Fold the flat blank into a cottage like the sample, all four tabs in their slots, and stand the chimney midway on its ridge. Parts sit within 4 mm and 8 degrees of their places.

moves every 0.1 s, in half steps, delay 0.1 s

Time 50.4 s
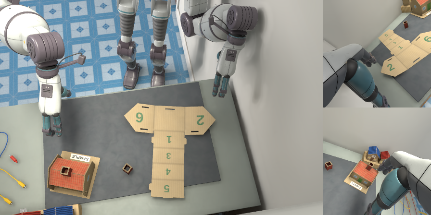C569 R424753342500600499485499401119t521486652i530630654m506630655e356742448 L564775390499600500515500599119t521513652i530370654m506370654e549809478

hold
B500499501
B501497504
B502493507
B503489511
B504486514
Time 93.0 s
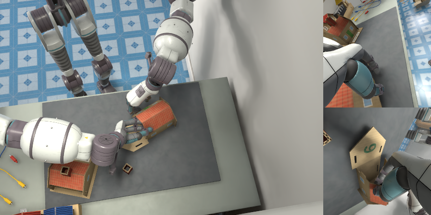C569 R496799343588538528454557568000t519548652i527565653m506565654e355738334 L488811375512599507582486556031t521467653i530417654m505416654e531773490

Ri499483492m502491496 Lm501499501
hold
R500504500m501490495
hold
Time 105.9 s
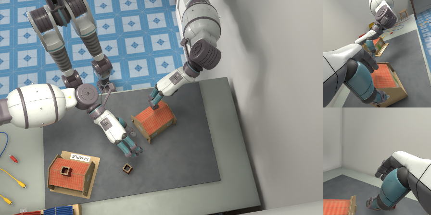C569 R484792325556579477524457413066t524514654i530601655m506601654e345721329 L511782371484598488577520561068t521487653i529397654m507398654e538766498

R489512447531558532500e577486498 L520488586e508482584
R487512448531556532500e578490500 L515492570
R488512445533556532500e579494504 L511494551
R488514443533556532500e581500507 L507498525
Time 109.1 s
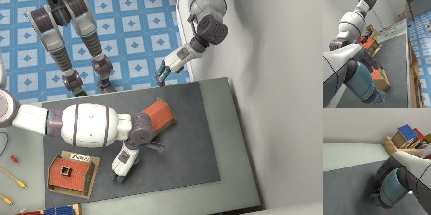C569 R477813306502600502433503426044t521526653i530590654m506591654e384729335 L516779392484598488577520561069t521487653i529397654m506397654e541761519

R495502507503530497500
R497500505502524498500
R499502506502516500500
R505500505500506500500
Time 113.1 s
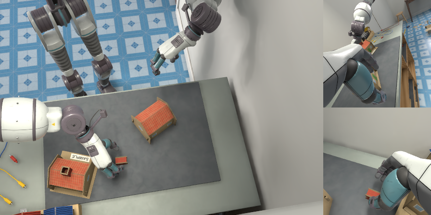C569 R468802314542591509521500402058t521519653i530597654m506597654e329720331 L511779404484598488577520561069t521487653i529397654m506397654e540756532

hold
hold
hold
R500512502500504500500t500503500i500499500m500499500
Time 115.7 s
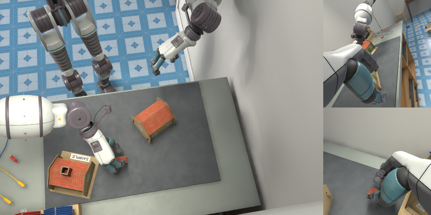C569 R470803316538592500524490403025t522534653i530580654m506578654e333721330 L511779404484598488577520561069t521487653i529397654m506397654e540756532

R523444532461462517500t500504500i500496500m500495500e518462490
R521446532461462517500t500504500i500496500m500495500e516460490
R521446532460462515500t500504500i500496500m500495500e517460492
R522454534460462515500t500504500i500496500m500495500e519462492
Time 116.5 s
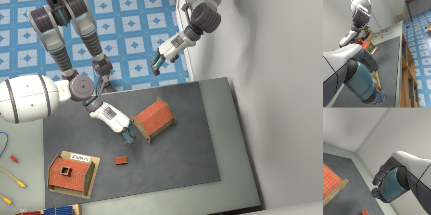C569 R479782329526588461574456449004t521543653i529570654m506566655e342705327 L511779404484598488577520561069t521487653i529397654m506397654e540756532

R526496544461462517500t500504500i500495500
R525496542461462517500t500504500e538476496
R526500544461462517500t500504500e540472497
R525502542461462517500t500502499i500498499m500499499e541470499
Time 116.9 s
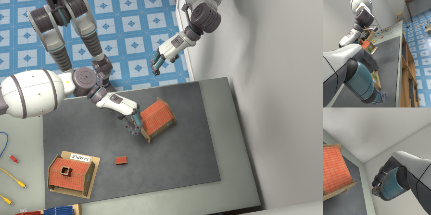C569 R485779338530577444589456487000t521548653i529565655m506564654e350700326 L511779404484598488577520561069t521487653i529397654m506397654e540756532

R525500542460462515500t501506498i500495498m500498499e543468501
R525502542461462517500t501505498
R525502542461462517500t500503499i500497499
R527498539461462517500e527488502
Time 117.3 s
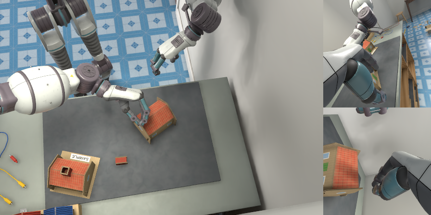C569 R490779346539562432592469524000t521550653i530564654m506563654e359694326 L511779405484598489577520561069t521487653i529397654m506397654e540756532

R525504542461462517500e525496503
R523514542463462516500e525508501
R525524540470470513500e531514502
R521534532479480509500e536516505
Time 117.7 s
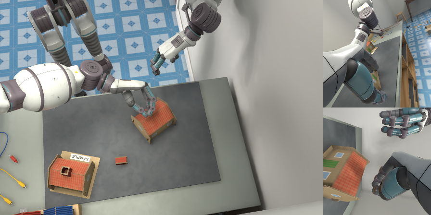C569 R497779355552546428583491555000t521549653i530564654m506563654e366693326 L511779404484598488577520561069t521487653i529397654m506397654e540756532

R514520517489488504500
R506508507
R498502500502500500500
R498500500
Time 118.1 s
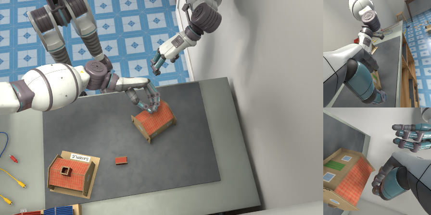C569 R500783359557541429578501563000t521549653i530564654m506563654e371694327 L511779404484598488577520561069t521487653i529397654m506397654e540756532

hold
hold
hold
hold
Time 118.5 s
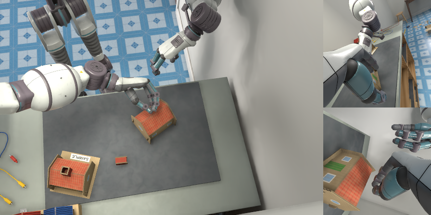C569 R500784359557542429578500563000t521549653i530564654m506563654e370695327 L511779404484598488577520561069t521487653i529397654m506397654e540756532

R502500500
hold
hold
hold
R492494490509510496500t501500500i500501500m499503501
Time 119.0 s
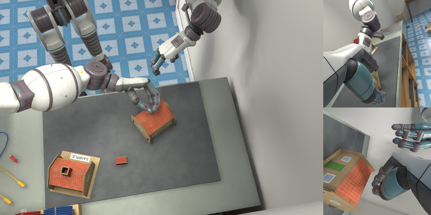C569 R500784359557542429578500563000t521549653i530564654m506563654e371695327 L511779404484598488577520561069t521487653i529397654m506397654e540756532

R485488477521520491500t500488501i500513501m499515502
R476484464532530487500t500476501i500529502m500522501e452524494
R473486459538536486500t500473500i500528500m500524500
R473494459542538485500
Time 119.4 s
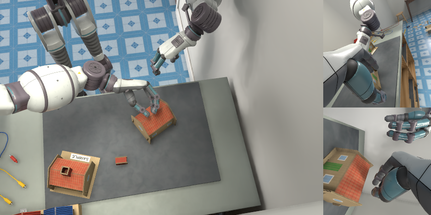C569 R497782355550549428585488551017t521539654i530577656m505576655e364698326 L511779405484598488577520561069t521487653i529397654m506397654e540756532

R477502458541538483500m500512500
R477508458539538483500e456546503
R475508460539538483500t500499500e462540504
R475506460539540483500e462536506
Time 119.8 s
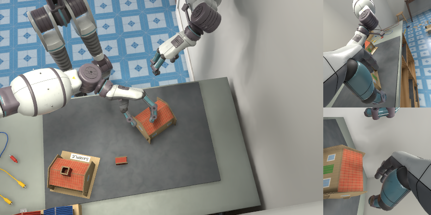C569 R491782346537565434592467519053t521521653i530595655m506594655e354707326 L511779404484598488577520561069t521487653i529397654m506397654e540756532

R475510458541540483500e464534506
R474508456539540483500e464530506
R472512457539538483500e467528507
R474508456539538483500
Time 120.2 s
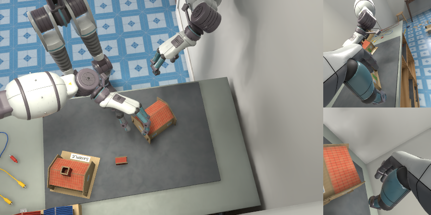C569 R485785338528580447587456480055t521520653i530595655m506595655e346714327 L511779405484598488577520561069t521487653i529397654m506397654e540756532

R474508456539538483500
R473514459542540485500
R473516459541540483500e473520506
R475522458539538483500e475518507
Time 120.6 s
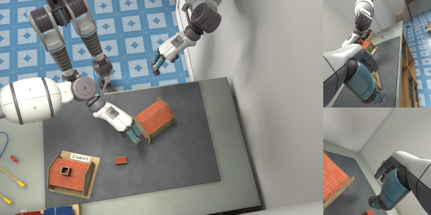C569 R479787330526590466571458443055t521520653i530595655m506595655e339719329 L511779404484598488577520561069t521487653i529397654m506397654e540756532

R475528460539538483500e477522509
R475534460540538485500
R474540463540538485500
R476542464539540483500
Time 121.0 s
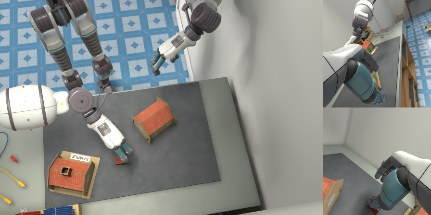C569 R474793322531594486546473416055t521520653i530595655m506595655e334724331 L511779404484598488577520561069t521487653i529397654m506397654e540756532

R476540466539538483500
R480534472532530487500e485516507
R485524479523522491500e491506504
R494514491511512496500
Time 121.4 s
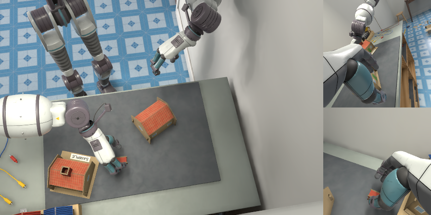C569 R469802315540592503520495402055t521520653i530595655m506595655e329729333 L511779404484598488577520561069t521487653i529397654m506397654e540756532

R497504497504504499500
hold
hold
hold
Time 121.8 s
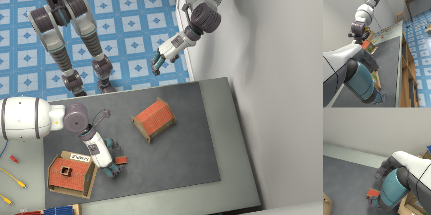C569 R469803314542590506515500401055t521520653i530595655m506595655e329730334 L511779404484598488577520561069t521487653i529397654m506397654e540756532

hold
R502514500t500504500i500496500m500496500
R502530502t500506500i500495500m500494500
R500546502i500495500
R500552500t500502500i500498500m500499500
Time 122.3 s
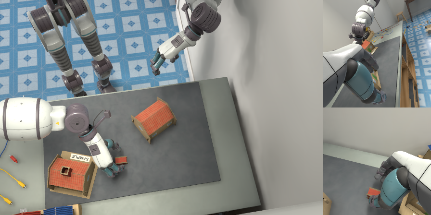C569 R469806314542591506515500401048t521523653i530592655m506592655e329731334 L511779404484598488577520561069t521487653i529397654m506397654e540756532

R500546500t500505499i500496499m500498499e509518504
R500532502t500501500i500499500m500499500
R500514500498500500500t500502500i500498500m500498500
Rt500499500i500501500m500501500
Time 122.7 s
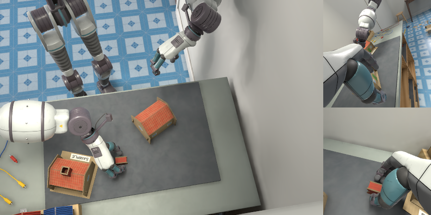C569 R469815314542591506515500401040t521528653i530588654m506589654e331735335 L511779404484598488577520561069t521487653i529397654m506397654e540756532

R500500500t500499500m500501500
Ri500501500m500501500
Rt500501500i500499500m500498500
Rt500504500i500496500m500495500
hold
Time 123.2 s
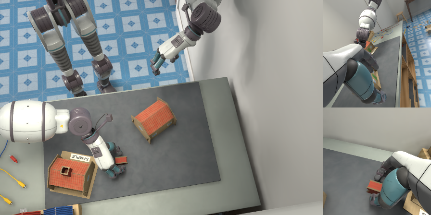C569 R469816314542591506515499401042t521527653i530589654m506589654e331736335 L511779404484598488577520561069t521487653i529397654m506397654e540756532

Rt500503500i500496500m500495500
Rt500503500i500496500m500495500
Ri500496500m500495500
Rt500503500i500496500m500495500
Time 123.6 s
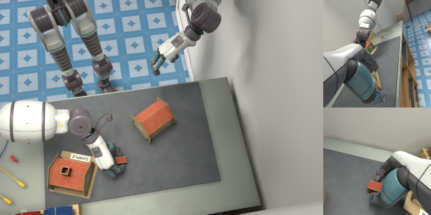C569 R469816314542591506515499401032t522531653i530584654m506583654e331736335 L511779404484598488577520561069t521487653i529397654m506397654e540756532

Rt500503500i500496500m500495500
Rt500503500i500496500m500495500
Rt500499500i500496500m500500499
Rt500503499i500500499m500499499
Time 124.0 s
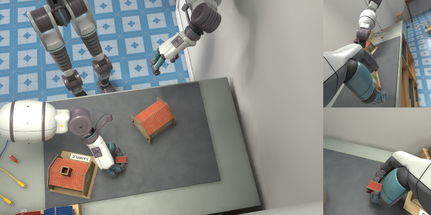C569 R469816314542591506515499401025t522533653i530579654m506578655e331736335 L511779404484598488577520561069t521487653i529397654m506397654e540756532

Rt500507499i500498499m500499499
Rt501511498i500497499m500497499
R500492500t500509498
R500484500i500494499m500496499
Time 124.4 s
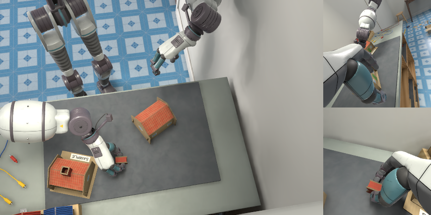C569 R469816314542591506515499401024t522534653i530579654m506578654e331736335 L511779404484598488577520561069t521487653i529397654m506397654e540756532

R500472500m500495499
R500468500
R500478500
R500492500
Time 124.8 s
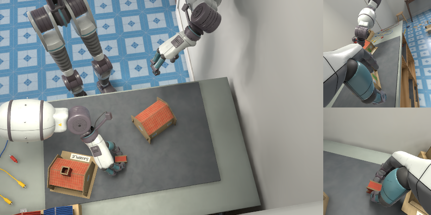C569 R469811314542591506515499401023t522534653i530578654m505577655e330734335 L511779404484598488577520561069t521487653i529397654m506397654e540756532

hold
hold
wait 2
R498500500
hold
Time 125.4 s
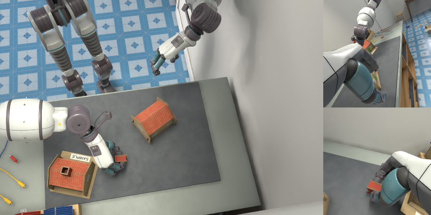C569 R469810314542591506515499401023t522534653i530578654m505577655e330734334 L511779404484598488577520561069t521487653i529397654m506397654e540756532

hold
hold
R503476503496498501500
R506452507491492504500e500472492
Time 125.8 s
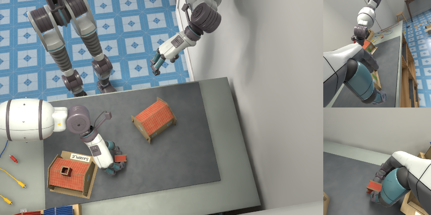C569 R469810314541591506515499401023t522534653i530578654m505577655e330733335 L511779404484598488577520561069t521487653i529397654m506397654e540756532

R512440516479480509500e507462486
R518444527468468515500e514464487
R521452532463462518500e517470486
R525446529461460517500e518464488
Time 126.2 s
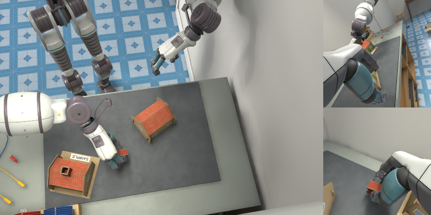C569 R471798318534594496532484407023t522534653i530578654m505577655e331727332 L511779405484598489577520561069t521487653i529397654m506397654e540757532

R521452532461462517500e518464488
R521450532461462517500
R522458534461462517500
R522462534461462517500
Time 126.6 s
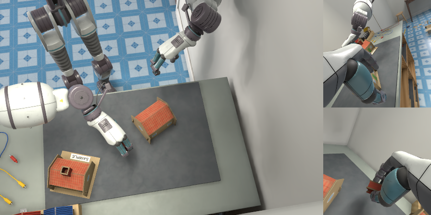C569 R475787324526593476559465428023t522534653i530578654m505577655e335720330 L511779404484598489577520561069t521487653i529397654m506397654e540756532

R522470536463462516500e521468491
R524476538463462516500e525466491
R525484542463460516500e529472492
R526494544463462516500e531478493
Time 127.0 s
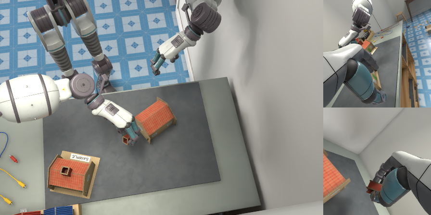C569 R480781331525586456580456459023t522534653i530578654m505577655e340713328 L511779404484598488577520561069t521487653i529397654m506397654e540756532

R525498542461462517500e534478495
R527498541461462517500e536476494
R525502542463462518500e536474494
R526502544463462516500e538472496
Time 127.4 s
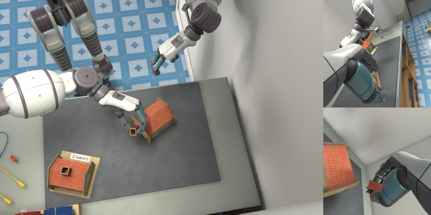C569 R486780340529574440592461496023t522534653i530578654m505577655e347709327 L511779404484598489577520561069t521487653i529397654m506397654e540756532

R525500542463462516500
R525502542463462516500
R523502540461462519500
R523502540461462519500e549454500
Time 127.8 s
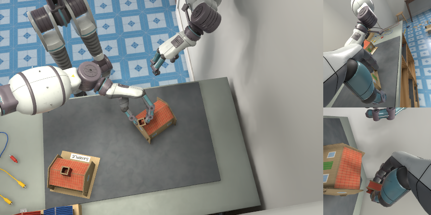C569 R492779348539559430592477532023t522534653i530578654m505577655e355703326 L511779404484598489577520561069t521487653i529397654m506397654e540756532

R527506541463462516500e556450502
R527514541465464516500
R525524540470470515500
R519532533480478510500
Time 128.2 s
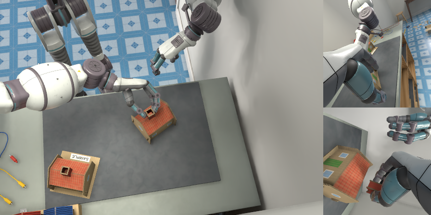C569 R498781357552544427581500559023t522534653i530578654m505577655e367694326 L511779404484598489577520561069t521487653i529397654m506397654e540756532

R512524520
hold
R500500500500500500500
hold
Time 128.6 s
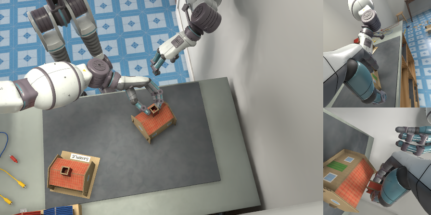C569 R500784360556542428577507564023t522534653i530578654m505577655e373694327 L511779404484598488577520561069t521487653i529397654m506397654e540756532

hold
R500504498
R501508496
R499512496
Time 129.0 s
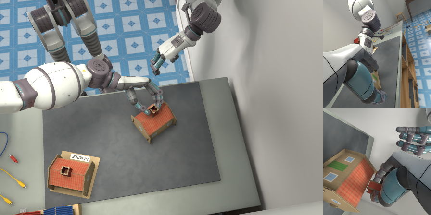C569 R500785360556541428577507564023t522534653i530578654m505577655e373694327 L511779405484598488577520561069t521487653i529397654m506397654e540756532

R500512500
R500510500e506502501
R500508500e506500501
R500508500
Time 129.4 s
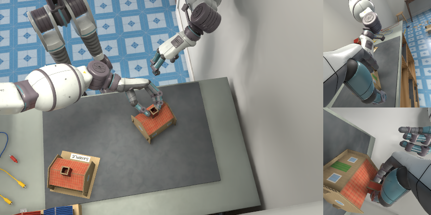C569 R500787360556541428577507564023t522534653i530578654m505577655e373696327 L511779404484598488577520561069t521487653i529397654m506397654e540756532

R500512500
R500498500
hold
hold
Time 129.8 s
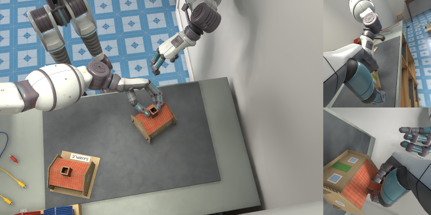C569 R500788360556541428577507564023t521534653i530578654m505577654e373697327 L511779405484598489577520561069t521487653i529397654m506397654e540756532

hold
hold
hold
R500498498t501506499i500497499m501497499
Rt500502500i500499500m500499500
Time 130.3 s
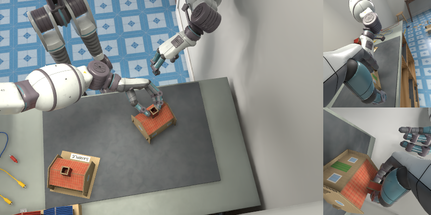C569 R500788360556541428577507564023t521534653i530578654m505577655e374696327 L511779404484598488577520561069t521487653i529397654m506397654e540756532

Rt500499500i500501500m500501500
hold
Rt500499500i500501500m500501500
Ri500501500m500501500
Rt500497500i500503500m500504500
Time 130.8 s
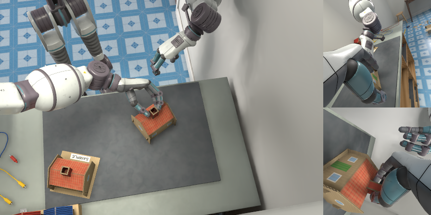C569 R500787360556541428577507564027t521531653i530579655m506578655e373696327 L511779404484598488577520561069t521487653i529397654m506397654e540756532

Rt500493500i500508500m500509500
Ri500509500m500510500
Rt500496500
Rt500501500
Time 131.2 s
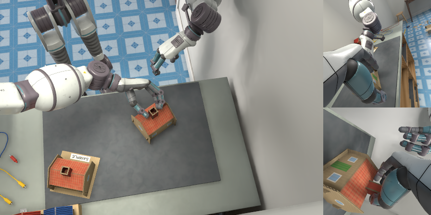C569 R500787360556541428577507564042t521525653i530588655m505587655e373696327 L511779404484598488577520561069t521487653i529397654m506397654e540756532

hold
R497496505
R487486517
R477472525
R461458527
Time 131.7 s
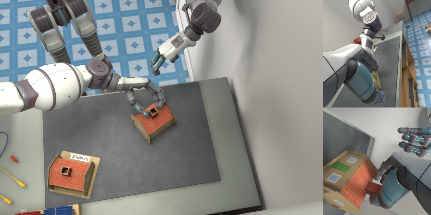C569 R499786362556542428577507564042t522527653i530589655m505589655e372694327 L511779404484598488577520561069t521487653i529397654m506397654e540756532

R447450522e447476493
R439446509e425482492
R438446497
R449456492
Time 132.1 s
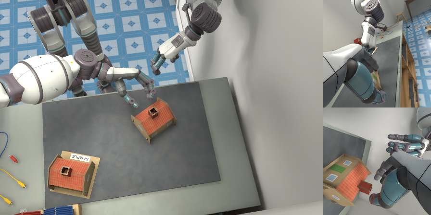C569 R489776366556541428577507564042t522527653i530589655m505589655e362691326 L511779405484598488577520561069t521487653i529397654m506397654e540756532

R466468493
R485486497
hold
hold
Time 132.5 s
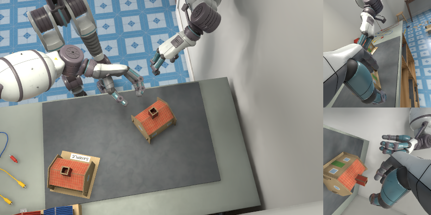C569 R481769364556541428577507564042t522527653i530589655m505589655e352686326 L511779404484598488577520561069t521487653i529397654m506397654e540756532

hold
hold
hold
hold
